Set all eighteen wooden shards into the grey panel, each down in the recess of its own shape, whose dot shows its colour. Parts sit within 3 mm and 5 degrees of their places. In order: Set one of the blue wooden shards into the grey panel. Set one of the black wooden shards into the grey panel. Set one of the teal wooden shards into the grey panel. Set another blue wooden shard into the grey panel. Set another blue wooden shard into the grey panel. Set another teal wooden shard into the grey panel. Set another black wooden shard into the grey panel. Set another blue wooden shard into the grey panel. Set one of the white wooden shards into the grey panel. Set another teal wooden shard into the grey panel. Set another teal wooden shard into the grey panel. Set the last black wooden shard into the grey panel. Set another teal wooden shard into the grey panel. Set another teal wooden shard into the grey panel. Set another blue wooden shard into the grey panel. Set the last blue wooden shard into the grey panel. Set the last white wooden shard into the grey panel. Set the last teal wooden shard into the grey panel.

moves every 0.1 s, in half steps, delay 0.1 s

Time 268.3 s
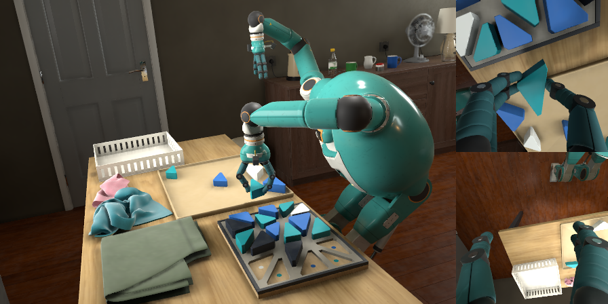C520 R529576703500600500516500401126t500425646i512574647m488574647e583553739 L510638523500600500401500513035t500527645i512476646m488474647e572573482

L507500373500512500500
L506500371498512500500
L506498371498514500500
L506500371498514500500
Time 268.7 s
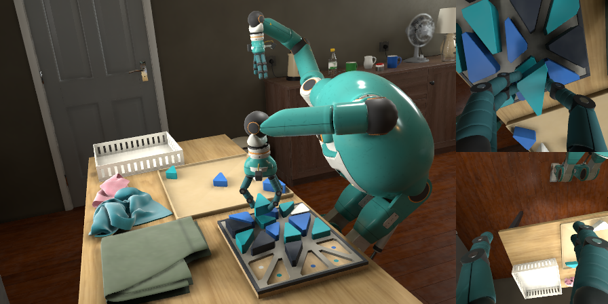C520 R529576703500600500516500401126t500425646i512574647m488574647e583553739 L511638495500600501403500522035t500527645i512476646m488474647e584574478

L507500373498514500500
L509500373498514500500e512500497
L507500373498514500500e498498500
L507500373498512500500
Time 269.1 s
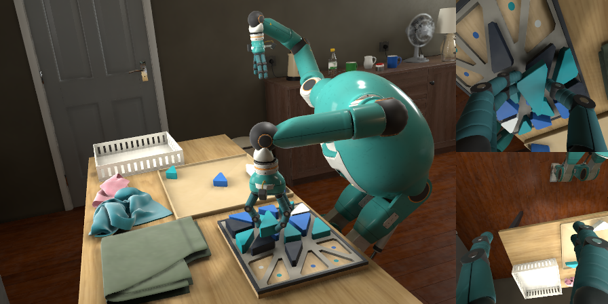C520 R529576703500600500516500401126t500425646i512574647m488574647e583553739 L513638466500600501405500532035t500527645i512476646m488474647e587575477

L508504377498512500500
L505510392498512500500
L502516413498510500500
L502518448498506499500
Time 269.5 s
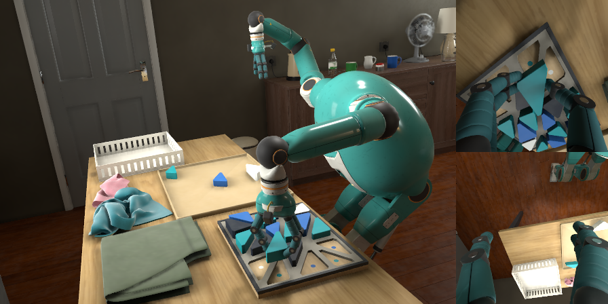C520 R529575703500600500516500401126t500425646i512574647m488574647e583553739 L514640443500600501408500540035t500527645i512476646m488474647e580578478

L500518475
L498512492498502500500
L500506498
L500502500
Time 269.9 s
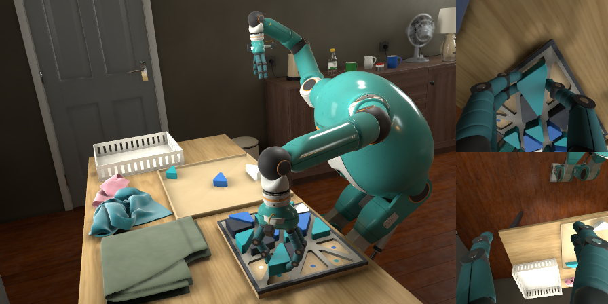C520 R529576703500600500516500401126t500425646i512574647m488574647e582553739 L514642439500600500409500541035t500527645i512476646m488474647e578579478

hold
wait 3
L498504500502500500500
L496506501504500499500
L496508501504500499500
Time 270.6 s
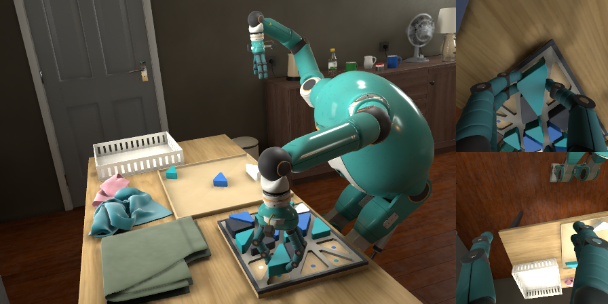C520 R529576703500600500516500401126t500425646i512574647m488574647e582553739 L514643439500600501409500541035t500527645i512476646m488474647e577580478

L496510501504500499500
L496512501503500497500
L498512500
L498512500
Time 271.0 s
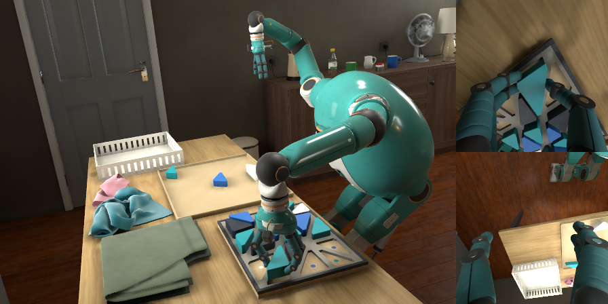C520 R529576703500600500516500401126t500425646i512574647m488574647e582553739 L513645440502600503409500541035t500527645i512476646m488474647e574582479

L500512498
L500512500
L500510500
L500506500
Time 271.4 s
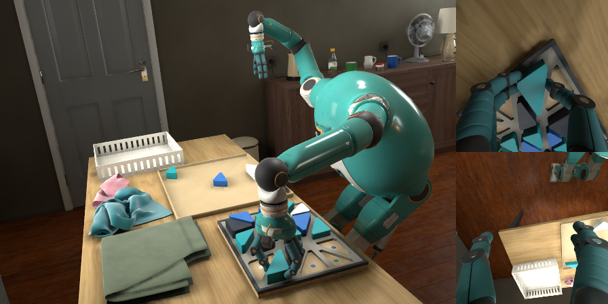C520 R529576703500600500516500401126t500425646i512574647m488574647e582553739 L513648440502600503409500541035t500527645i512476646m488474647e574582479

L500504500
hold
hold
hold
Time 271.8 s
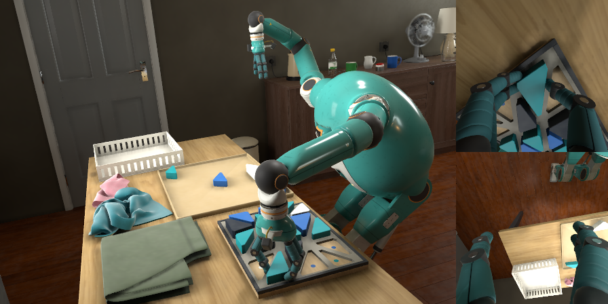C520 R529576703500600500516500401126t500425646i512574647m488574647e582553739 L513649440502600503409500541035t500527645i512476646m488474647e574583479

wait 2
Lt500495499i500503499m500505499
L500498500t500501500i500501500m500501500
Lt500502500i500498500m500498500
L500496500t500503500i500497500m500497500
L500488500t500503500i500495500m500496500
L500478502t500507500i500490500m500492500
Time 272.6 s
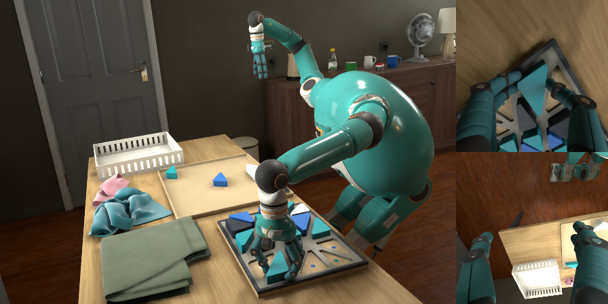C520 R529576703500600500516500401126t500425646i512574647m488574647e582553739 L513649440502600503409500541040t500530646i512475646m488472647e574583479

L502466510502498500500t500512500i500486500m500488500
L502458524500496500500t500510500i500488500
L503470555500490500500
L506486587500486500500
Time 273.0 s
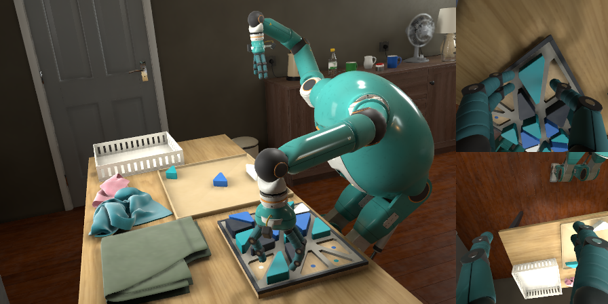C520 R529576703500600500516500401126t500425646i512574647m488574647e582553739 L513642442502600504408500540061t500540646i512462647m488462647e577580479

L508498611500482500500
L510500627500478502500
L511500631500476502500
L510500635500476500500
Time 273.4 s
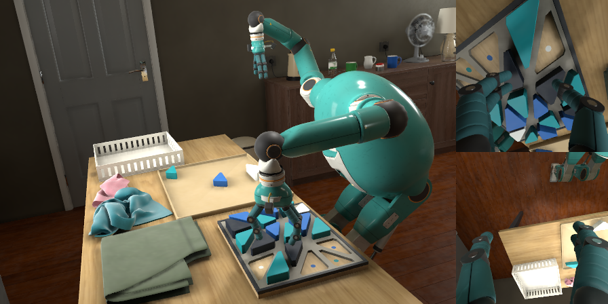C520 R529576703500600500516500401126t500425646i512574647m488574647e582553739 L516640469500600502403500525066t500542646i512459646m488459647e590575476

L510500635502476500500
L510502635502476500500e491490504
L510502635502476500500e475488508
L510500635502478500500
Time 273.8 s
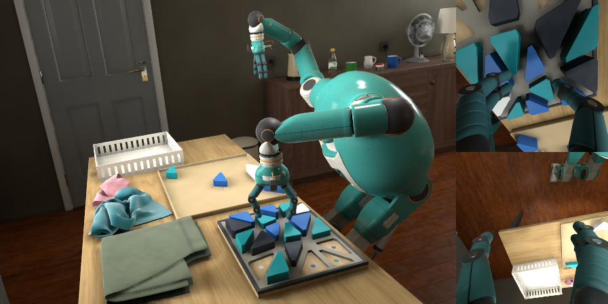C520 R529575703500600500516500401126t500425646i512574647m488574647e582553739 L518640498500600501400500507066t500542646i512459646m488459647e589573477

L510502635502478500500
L509500634500476500500
L510500635500476498500
L509500634501476498500
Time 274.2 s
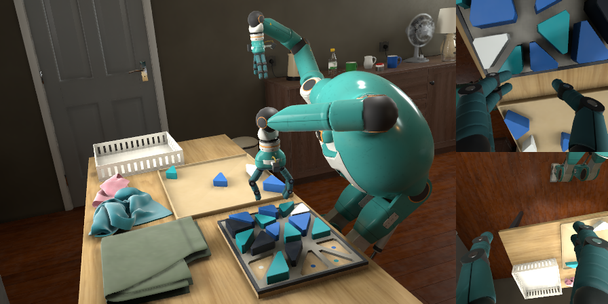C520 R529575703500600500516500401126t500425646i512574647m488574647e582553739 L520640528499600500401500489066t500542646i512459646m488459647e575573481

L509502634502476500500e408492547
L510502629500478500500e408486555
L510502611500480500500e417490559
L509506588502484500500e434498553
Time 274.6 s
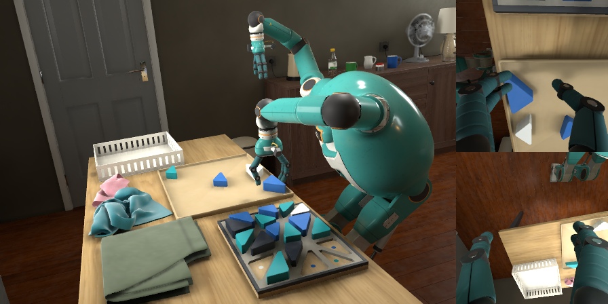C520 R529576703500600500516500401126t500425646i512574647m488574647e582553739 L523640556500600499404500473066t500542646i512459646m488459647e555570492

L505506556502490500500e459500534
L503506528e479502517
L500504510502498500500e493502506
Le500500500
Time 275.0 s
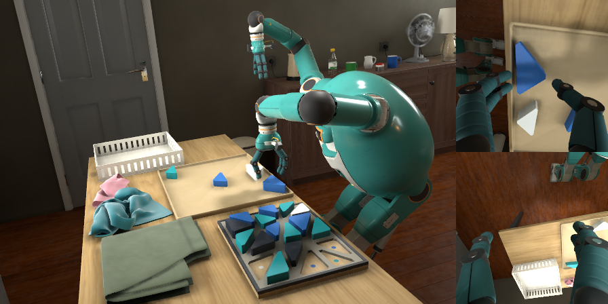C520 R529576703500600500516500401126t500425646i512574647m488574647e582553739 L523641567500600500406500467066t500542646i512459646m488459647e549570497

L500502498
hold
hold
L500500500
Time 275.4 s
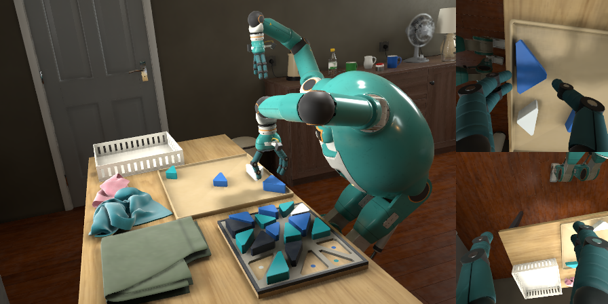C520 R529576703500600500516500401126t500425646i512574647m488574647e582553739 L523642567500600500406500466066t500542646i512459646m488459647e549571497

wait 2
L500504500
L501508498
L503512497
L501514498
L500518500
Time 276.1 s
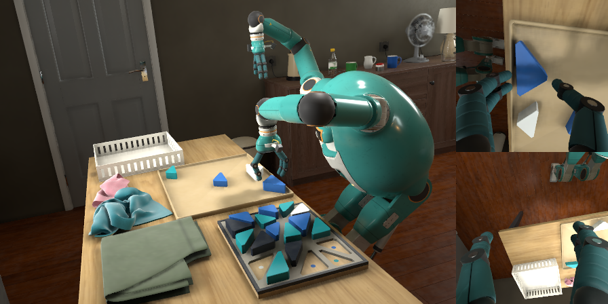C520 R529576703500600500516500401126t500425646i512574647m488574647e582553739 L524644566500600500406500466066t500542646i512459646m488459647e549572497

L500522500
L500520500
L500514500
L500508500
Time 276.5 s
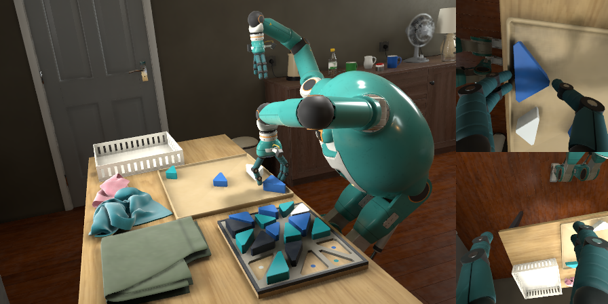C520 R529576703500600500516500401126t500425646i512574647m488574647e582553739 L524648566500600500406500466066t500542646i512459646m488459647e548574497

hold
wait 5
Lt500495500i500505500m500505499
hold
Lt500495500i500505500
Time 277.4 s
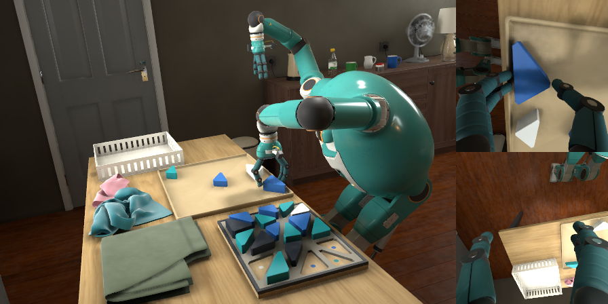C520 R529576703500600500516500401126t500425646i512574647m488574647e582553739 L524649566500600500406500466064t500541646i512460646m488460647e548574497

Lt500495500i500505500m500505500
Lt500495500i500505500m500505500
Lt500500499i500501500
Lt500497499i500502500m500501500
Lt500493499i500504500m500504500
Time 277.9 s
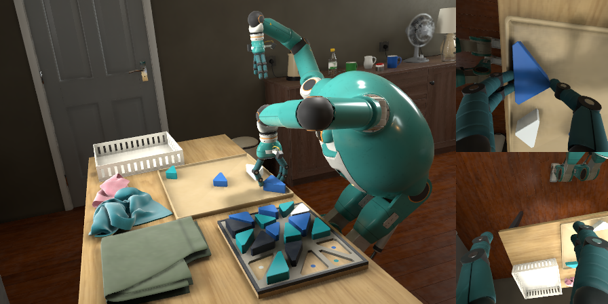C520 R529576703500600500516500401126t500425646i512574647m488574647e582553739 L524649566500600500406500466055t500538646i512465647m488465646e548574497

Lt500489498i500507499m500505499
Lm500506499
L500496500i500508499m500507499
L500488500t500491499
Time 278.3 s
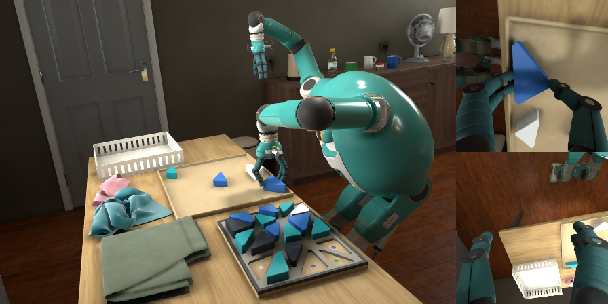C520 R529576703500600500516500401126t500425646i512574647m488574647e582553739 L524648566500600500406500466053t500535645i512465647m488465646e548574497

L500474500
L500460500
L500458500
L500466500
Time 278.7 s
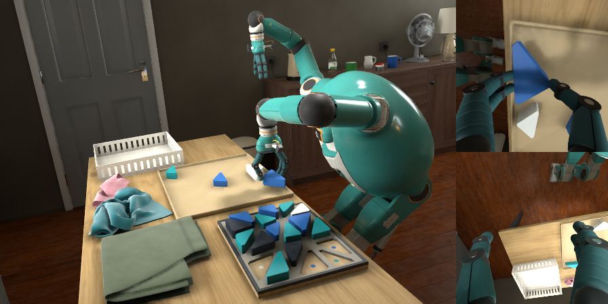C520 R529576703500600500516500401126t500425646i512574647m488574647e582553739 L524641566500600500406500466053t500536645i512465647m488465646e550571497

L500476500
hold
hold
hold
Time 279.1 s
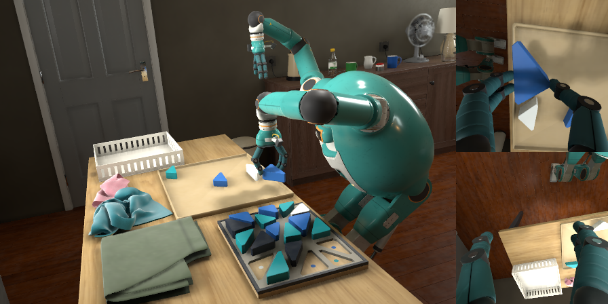C520 R529576703500600500516500401126t500425646i512574647m488574647e582553739 L524638566500600500406500466053t500536645i512465647m488465646e551570497

L501496494500496500500
L502492481500488500500
L505490453500472500500e542488469
L508492422500456500500
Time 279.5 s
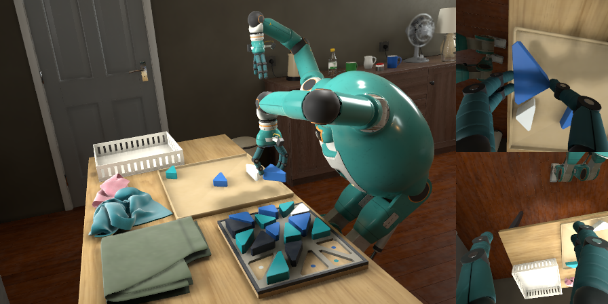C520 R529576703500600500516500401126t500425646i512574647m488574647e582553739 L524637561500600500410500456053t500536645i512465647m488465646e555569493

L510496395500440500500
L514500375500430498500
L514500367500424498500
L514500367500422500500
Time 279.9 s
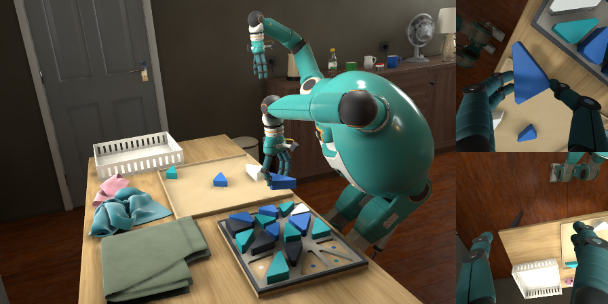C520 R529576703500600500516500401126t500425646i512574647m488574647e583553739 L527636539500600501437501422053t500536645i512465647m488465646e572570483

L514500367498422500500
L514500367498424499500
L513500365498424499500
L514500367498424500500
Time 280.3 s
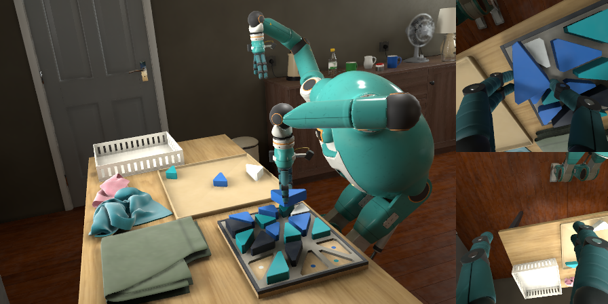C520 R529575703500600500516500401126t500425646i512574647m488574647e583553739 L530636510500600501492501400053t500536645i512465647m488465646e595572476

L514498367498422500500
L514498367498424500500
L514500367498424500500e529506499
L514500367500424500500e514508499
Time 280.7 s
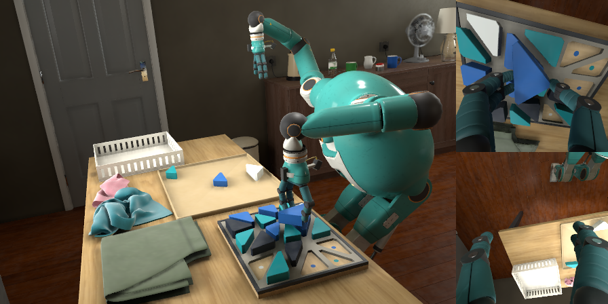C520 R529576703500600500516500401126t500425646i512574647m488574647e582553739 L533636477500600500555500417053t500536645i512465647m488465646e608573476

L513500372500426500500e500506498
L513504382498432499500
L509512409498446499500
L506518437498462500500
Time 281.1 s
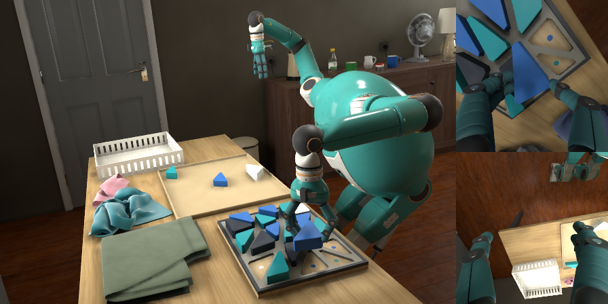C520 R529576703500600500516500401126t500425646i512574647m488574647e583553739 L536638451501600501589500455053t500536645i512465647m488465646e606574476

L501520469498482500500
L499520488498494500500
L498514499
L498506500
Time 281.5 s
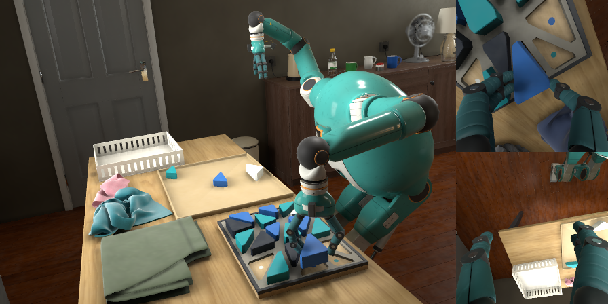C520 R529576703500600500516500401126t500425646i512574647m488574647e582553739 L536642447500600500593500463053t500536645i512465647m488465646e605574476

L500502502
hold
L500500500
hold
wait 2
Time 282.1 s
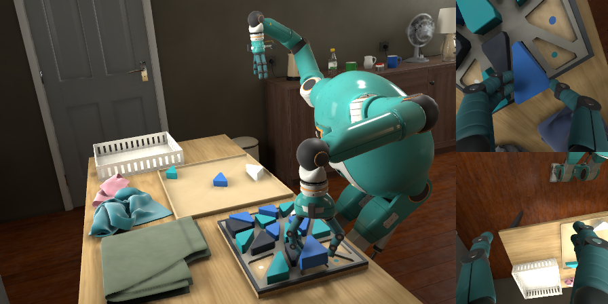C520 R529576703500600500516500401126t500425646i512574647m488574647e582553739 L536642447500600500593500462053t500536645i512465647m488465646e605574476

L500502500
L500506500
L500510500
L500512500
L500512500
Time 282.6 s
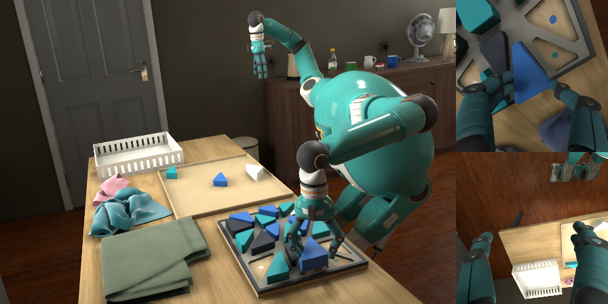C520 R529576703500600500516500401126t500425646i512574647m488574647e582553739 L536644447500600500593500462053t500536645i512465647m488465646e604574476

L500510500
L500510500
L500510500
L500508500
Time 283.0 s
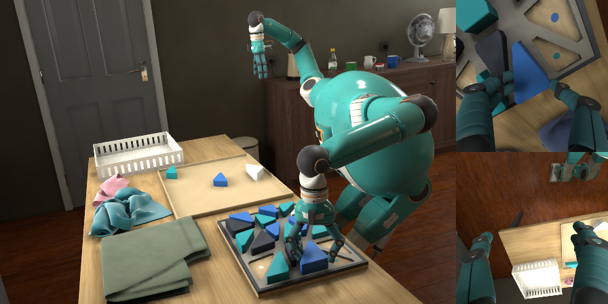C520 R529576703500600500516500401126t500425646i512574647m488574647e582553739 L536646447500600500593500462053t500536645i512465647m488465646e604574475

L500504500
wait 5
Lt500495499i500504499m500504499
Lt500501500i500501500m500501500
L500498500t500502500i500498500m500498500
L500496500t500503500i500497500m500497500
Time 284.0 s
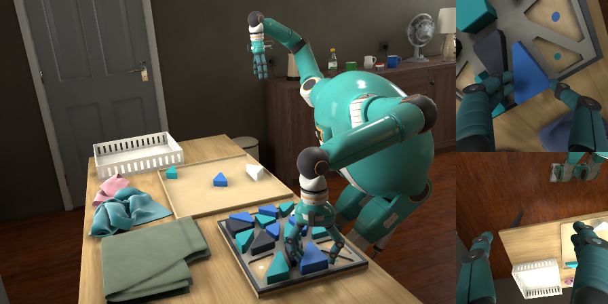C520 R529576703500600500516500401126t500425646i512574647m488574647e582553739 L536647447500600500593500462054t500536645i512465647m488465646e604574475

L500488500
L499478502t500501500
L496470509500504500500
L489470523500512500500
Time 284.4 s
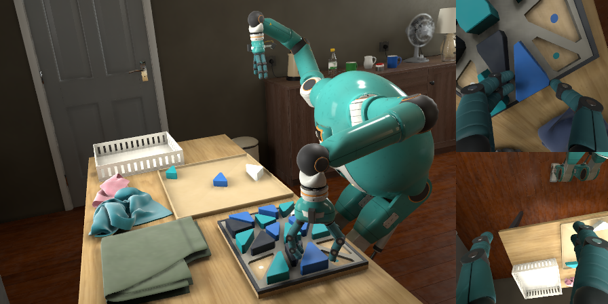C520 R529576703500600500516500401126t500425646i512574647m488574647e582553739 L536644447500600500593500462059t500539645i512462647m488462646e604574476

L477480551500526500500
L467492578500540500500
L458500598500552500500
L452502610500558500500
